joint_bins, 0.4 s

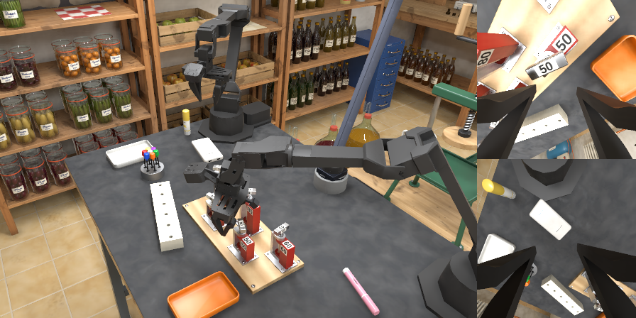R joints 38 -32 122 -1 90 5, 211 -353 209, 1 -1 -100, -55 83 -1, 52. L joints 49 36 61 1 73 -5, 422 49 101, 10 -14 -99, 81 59 0, 52. Camera 807 614 733, -50 -67 -55, -81 59 1

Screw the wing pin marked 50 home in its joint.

128 128 128 128 128 128 199 132 128 127 121 142 182 199
